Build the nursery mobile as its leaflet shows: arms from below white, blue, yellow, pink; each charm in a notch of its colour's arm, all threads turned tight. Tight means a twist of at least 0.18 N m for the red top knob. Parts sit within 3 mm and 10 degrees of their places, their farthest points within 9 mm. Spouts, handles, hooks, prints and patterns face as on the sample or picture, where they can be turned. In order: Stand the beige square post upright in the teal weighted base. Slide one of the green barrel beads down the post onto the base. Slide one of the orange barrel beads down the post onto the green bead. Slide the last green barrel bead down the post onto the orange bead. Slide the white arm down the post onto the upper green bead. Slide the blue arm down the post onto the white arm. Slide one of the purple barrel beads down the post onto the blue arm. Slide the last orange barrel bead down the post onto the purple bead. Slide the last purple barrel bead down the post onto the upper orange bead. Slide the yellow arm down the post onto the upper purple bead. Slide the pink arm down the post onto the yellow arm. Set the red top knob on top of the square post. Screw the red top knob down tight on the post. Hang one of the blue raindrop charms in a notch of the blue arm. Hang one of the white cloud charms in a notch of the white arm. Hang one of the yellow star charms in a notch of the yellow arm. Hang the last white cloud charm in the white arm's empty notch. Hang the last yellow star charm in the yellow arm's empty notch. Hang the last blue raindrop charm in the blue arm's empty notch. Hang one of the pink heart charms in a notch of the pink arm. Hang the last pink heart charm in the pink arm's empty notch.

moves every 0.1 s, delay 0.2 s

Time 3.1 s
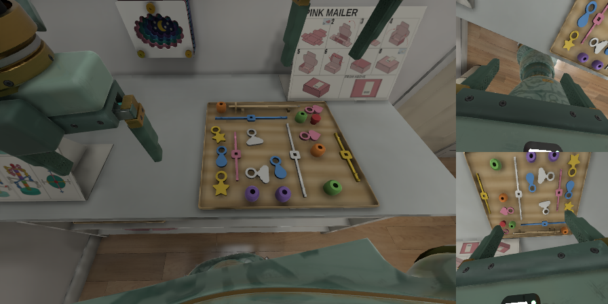C557 R535533315500600501401500483110e601502292 L457550276501600500599500517110e388493258 E490556

hold
B501504504
B504515515
R498499500 L498500500 B507529530
B509543544
R495499499 B511552554
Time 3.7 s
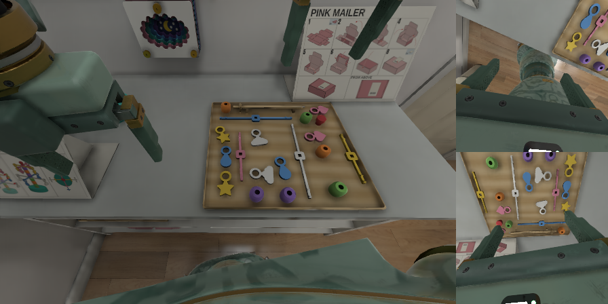C556 R535533315499600501401499483110e602502291 L457549276500600500599500517110e389493259 E490556

B512557558
B512558559
B511554555
B510546547
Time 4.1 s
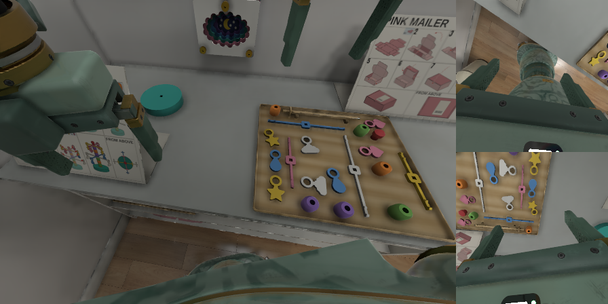C557 R535533315500600500401500483110e606502289 L457550276500600499599500517110e392493260 E490556

L502499498 B507534535
B504520520
hold
hold
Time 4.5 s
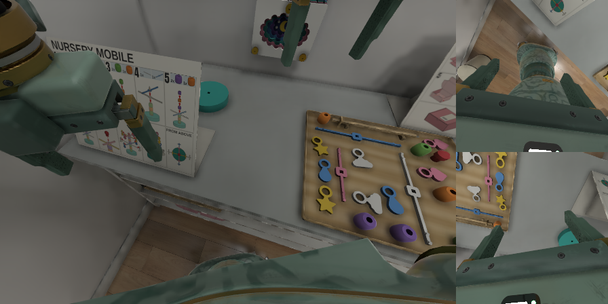C557 R535533315500600500401501484110e602502292 L457550276501600500599499517110e389493258 E490556

hold
hold
hold
E495493
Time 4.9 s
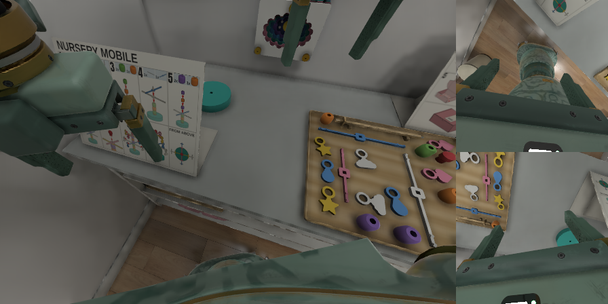C557 R535533315500600501401500483110e601502292 L457550276501600500599500517110e388493258 E490556

E478472
E455443
E438422
E438421
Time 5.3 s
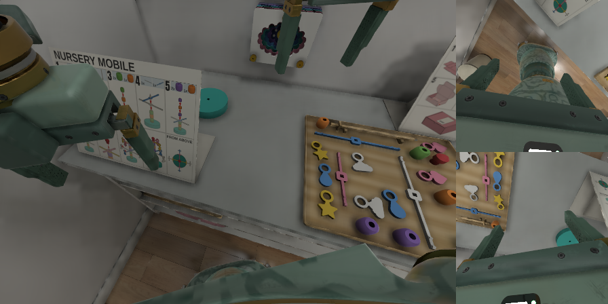C551 R529535316500600501403500476110e596504298 L454551271501600500597500524110e386495249 E486551

E455442
hold
hold
hold
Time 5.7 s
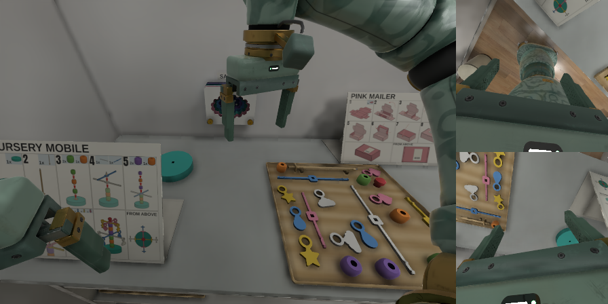C535 R509541318500600500410500456110e579510315 L446558258501600500589500545110e384501221 E473535

hold
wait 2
R505503503499504501460
R510508506498508501460
R516513510497512502460
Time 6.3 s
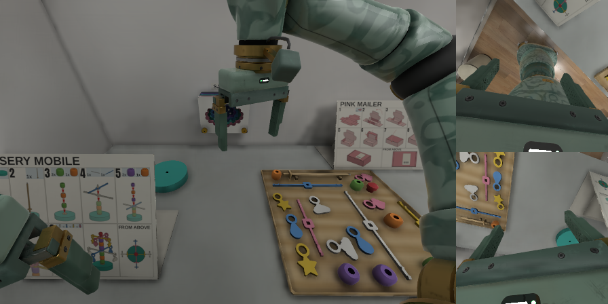C534 R508542318500600500411500455110e578510316 L445558257501600500589500546110e384502220 E473534

R519516512496515502460
R521517514495517503460
R522518515495518503483
R523519515495519503500
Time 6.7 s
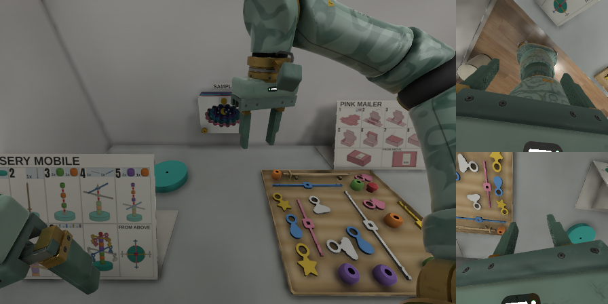C534 R515548323496600496404495473028e587518315 L445558257501600500589500546110e384502220 E473534

R523519515495519503500
R522519515496518503500
R522519516496518502500
R522518516495519502500
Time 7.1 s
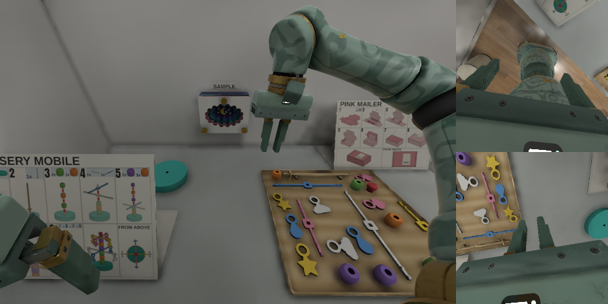C534 R525556330489599490401489501020e597527312 L445558257501600500589499546110e384502220 E473534

R522518516495519503500
R523519516496518503500
R523519516496518503500
R522518516495519503500
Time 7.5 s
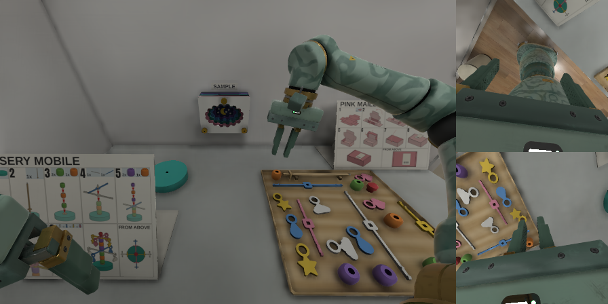C534 R534564337481597487405486529020e605534307 L445558257501600500589499546110e384502220 E473534

R522518516495519503500
R522519516495518503500
R522519516496518503500
R522518517496519502500
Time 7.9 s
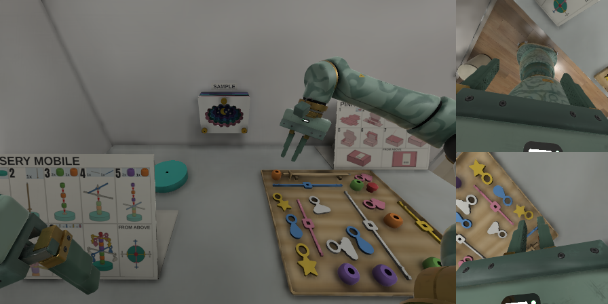C534 R542571343474595486416485551020e609538304 L445558257501600500589499546110e384502220 E473534

R522518517496519502500
R522519517495519503500
R523519517495518503500
R523518517496518503500
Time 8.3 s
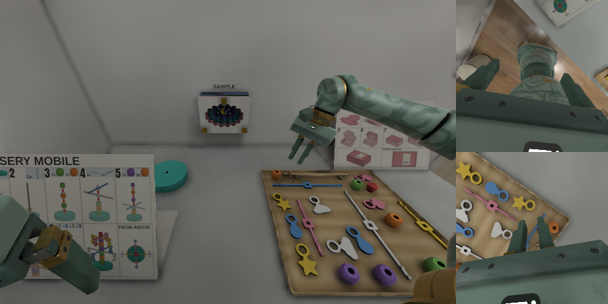C534 R553580351465593487436486576020e614542299 L445558257501600500589499546110e384502220 E473534

R522518517496519503500
R522518517495519503500
R523519518495519502500
R523519518496519502500
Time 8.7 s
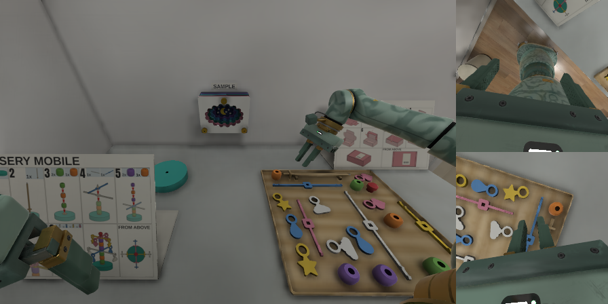C534 R562588359458590491460490591020e616544297 L445558257501600500589500546110e384502220 E473534

R522518517496518503500
R521516516496517503500
R519515514497515502500
R514511511498511501500
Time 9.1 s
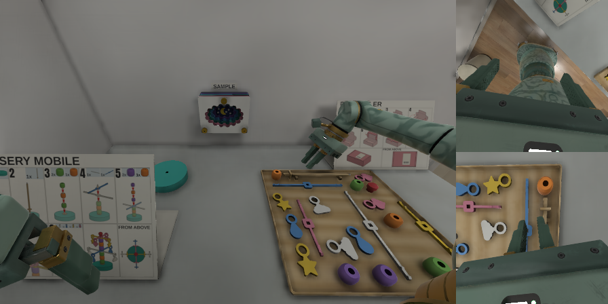C534 R572597366452588497486496599020e615545297 L445558257501600500589500546110e384502220 E473534

R509507507498508501500
R504503504
hold
hold
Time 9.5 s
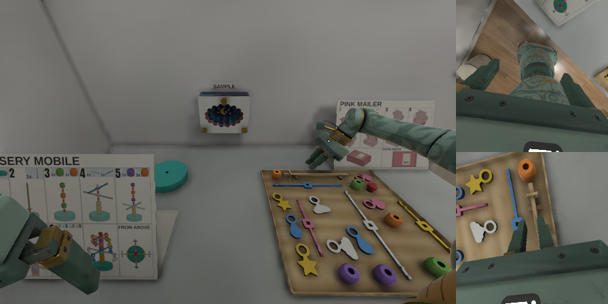C534 R577601370450587500500500600020e615546298 L445558257501600500589500546110e384502220 E473534

hold
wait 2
R501499499
R501498499
hold
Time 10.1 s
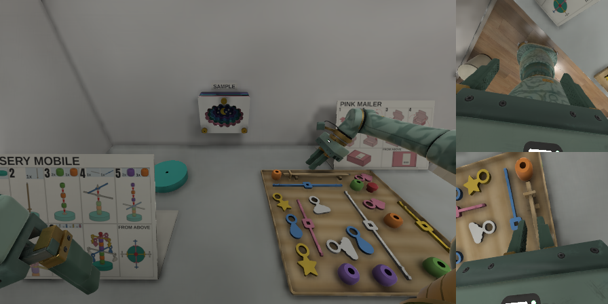C534 R578601371450587501501500600020e615546298 L445558257501600500589500546110e384502220 E473534

hold
hold
R497510500
R494520501
R493525502
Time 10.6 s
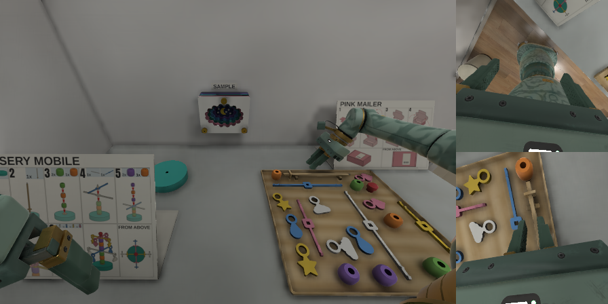C534 R578601371450587501501500600020e614546298 L445558257501600500589500546110e384502220 E473534

R493525502501500501500
R495521500
R498515500
R500508500
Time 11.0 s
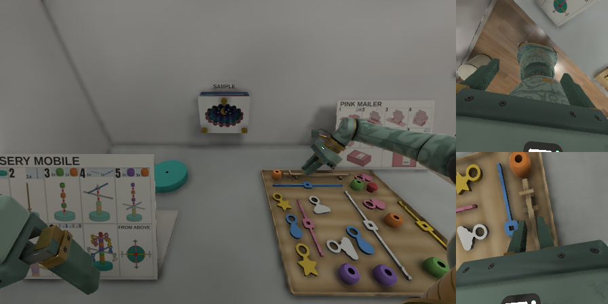C534 R575611372450586501501500600020e613548300 L445558257501600500589500546110e384502220 E473534

hold
hold
R500499499500500500480
hold
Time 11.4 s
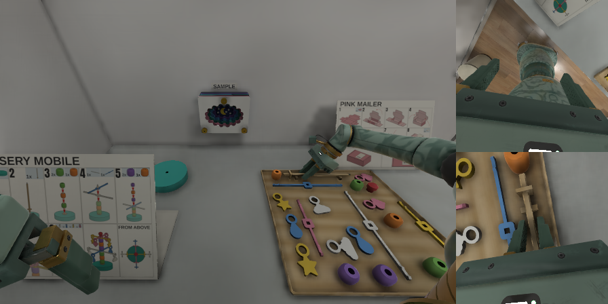C534 R574615372449586501501499600020e612549301 L445558257501600500589500546110e384502220 E473534

R500499500
hold
hold
hold
R500488499
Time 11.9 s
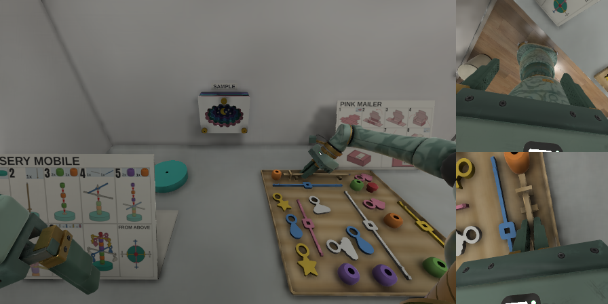C534 R574615372449586501501499600009e612549301 L445558257501600500589500546110e384502220 E473534

R499477499499500500500
R492470498496504500500
R484470498492508500500
R477476498489511499500e494492508
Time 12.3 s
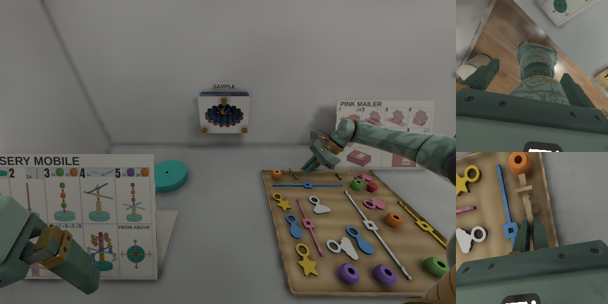C534 R573607371449586500503501600009e613547300 L445558257501600500589500546110e384502220 E473534

R473484497487512500500
R471489497486513500500
R471492496486514500500
R471492497487514500500
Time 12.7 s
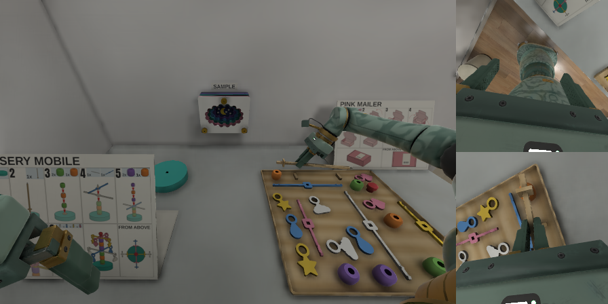C534 R562599370449586493520519596009e610545304 L445558257501600500589500546110e384502220 E473534

R472492497487513500500
R472492497486513500500
R471492497486514501500
R471493496487514500500
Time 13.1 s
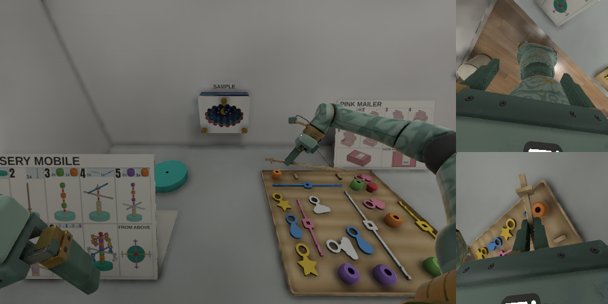C534 R550596369447584487538538584009e605544308 L445558257501600500589500546110e384502220 E473534

R472493496487513500500
R472493497486513500500
R471494498486514500500
R471495497486514500500
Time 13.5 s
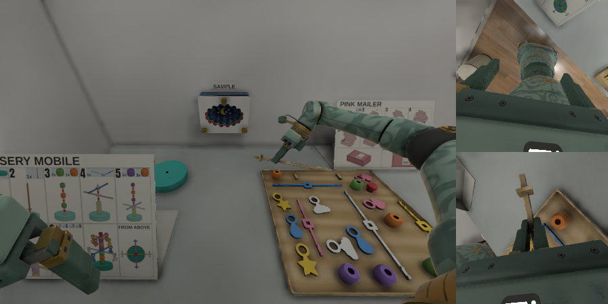C534 R539594368444581482552551568009e601544311 L445558257501600500589500546110e384502220 E473534

R471494497487514500500
R471494497487514500500
R471494497487514500500e488498508
R471495497486514501500
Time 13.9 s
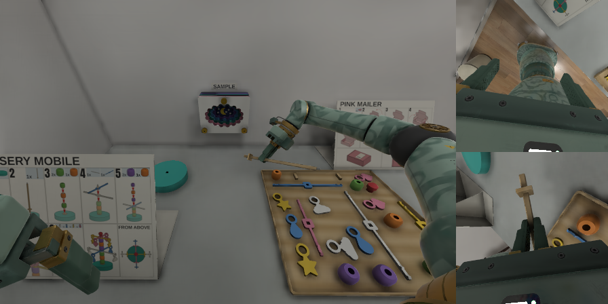C534 R525591367439576477565564541009e595545316 L445558257501600500589500546110e384502220 E473534

R472494498487514501500
R472495498487513500500
R471495498486513500500
R471495498486514500500
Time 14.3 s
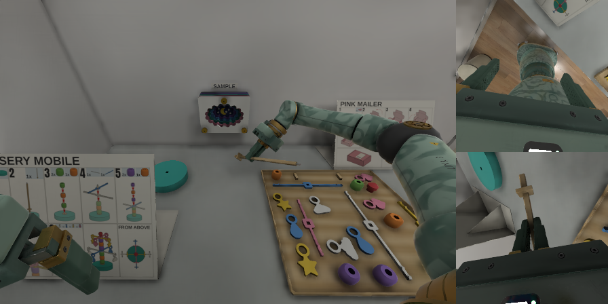C534 R513589366434571475570570514009e589545319 L445558257501600500589500546110e384502220 E473534

R471495498487514500500
R471495497487514500500
R471495497486514500500
R472495498486514500500
